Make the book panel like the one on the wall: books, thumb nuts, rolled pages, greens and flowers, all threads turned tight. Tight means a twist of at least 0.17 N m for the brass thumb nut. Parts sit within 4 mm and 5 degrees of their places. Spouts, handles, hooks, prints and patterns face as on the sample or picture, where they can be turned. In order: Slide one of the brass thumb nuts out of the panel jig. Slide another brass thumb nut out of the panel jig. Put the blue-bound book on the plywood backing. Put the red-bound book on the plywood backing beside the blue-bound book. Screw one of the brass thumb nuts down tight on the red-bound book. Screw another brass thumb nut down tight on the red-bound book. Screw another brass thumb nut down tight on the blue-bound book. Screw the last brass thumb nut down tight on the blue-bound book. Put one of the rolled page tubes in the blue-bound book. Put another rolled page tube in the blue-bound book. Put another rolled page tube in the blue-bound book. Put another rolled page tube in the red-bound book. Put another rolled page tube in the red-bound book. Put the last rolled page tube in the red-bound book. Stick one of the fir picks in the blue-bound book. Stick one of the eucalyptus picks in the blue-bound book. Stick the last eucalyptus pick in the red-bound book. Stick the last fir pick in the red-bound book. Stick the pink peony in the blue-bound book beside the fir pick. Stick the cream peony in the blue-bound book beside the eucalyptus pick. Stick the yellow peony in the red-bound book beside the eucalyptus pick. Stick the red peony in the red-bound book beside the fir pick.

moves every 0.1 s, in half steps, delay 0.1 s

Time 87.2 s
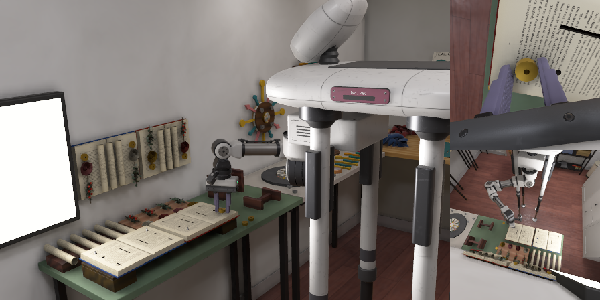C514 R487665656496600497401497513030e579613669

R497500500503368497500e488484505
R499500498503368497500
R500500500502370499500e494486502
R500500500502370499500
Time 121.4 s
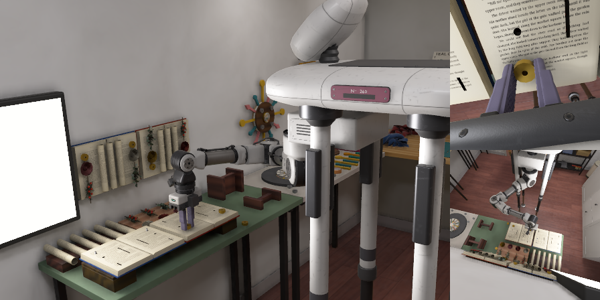C514 R458665622500600499571501571022e535614671

R500504500498624501500e500516497
R500504500498622501500
R500504500498622501500
R500504500498622501500e500514497
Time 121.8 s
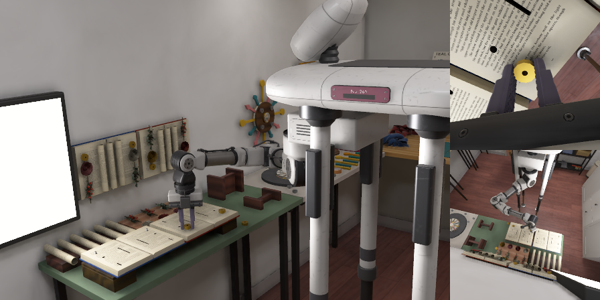C514 R458665622500600499600500495022e535616670

R500504500498622501500e503484503
R500504500498622501500e504476505
R500504500500624500500
R500502500500624500500e500506500
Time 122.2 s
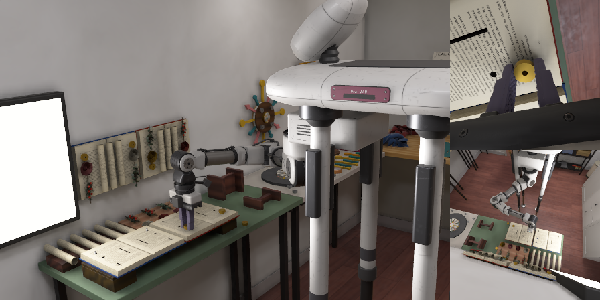C514 R458665622500600499564499423022e535615671

R500502500498622501500
R500502500498622501500
R501502502498622501500e503514497
R500502500498622501500e503480503
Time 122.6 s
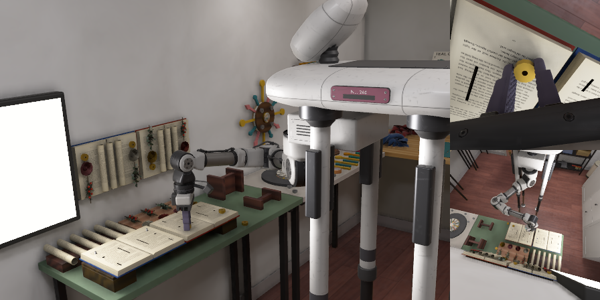C514 R458665622500600499486499401022e535617670

R500502500498622501500e504474505
R500502500498622501500
R500502500498622501500e506510500
R500502500498622501500
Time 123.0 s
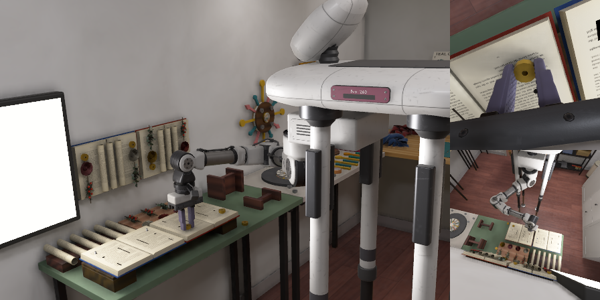C514 R458665622500600499417500444022e535615671

R500502500498622501500
R500502500498622501500e503518497
R500502500498622501500
R501502502498614501510e503512497
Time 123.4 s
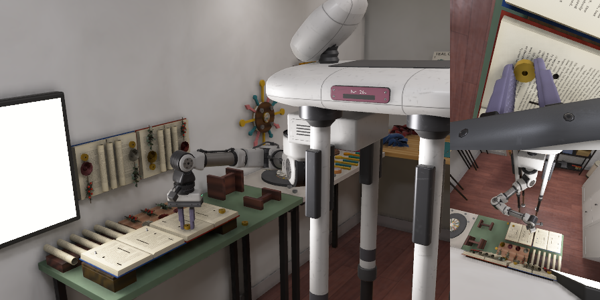C514 R458665622500600498403501524022e535618670

R501502502498574501508
R500502500500532500500
hold
hold
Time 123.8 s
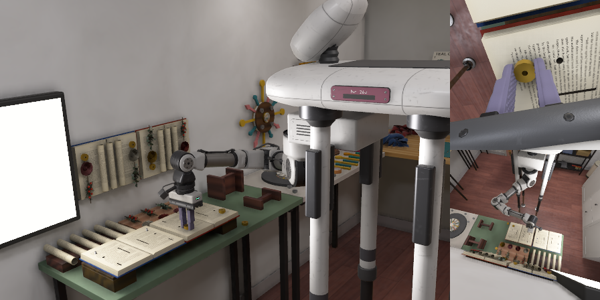C514 R458665622500600498423501563028e535619670

hold
hold
hold
R500500500500454500500
R500500500501408502500
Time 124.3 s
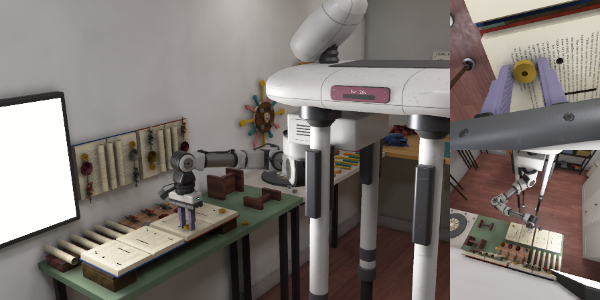C514 R458665622500600498422501562030e535620670

R500500500501380502500e503484503
R500500500500378500500
R500498500500378500500e504480505
R500500500500380500500
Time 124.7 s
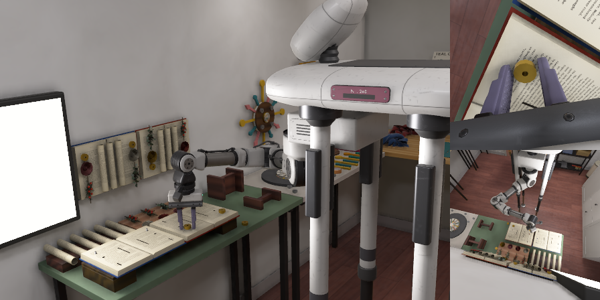C514 R458665622500600498401500487030e535617670

R501498502500380500500
R500500500500380500500e503486503
R500500500500378500500
R500500500500378500500
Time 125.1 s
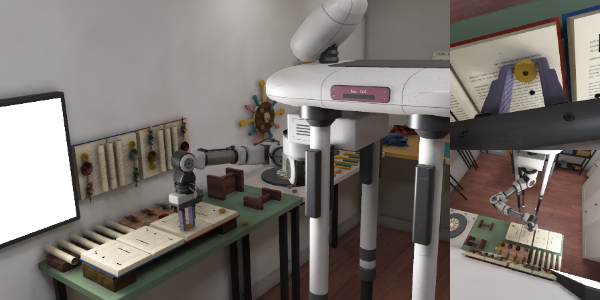C514 R458665622500600498443498418030e536615671

R500498500500380500500e497490500
R500498500501380502500
R500500500501380502500e501486502
R500502500501378502500
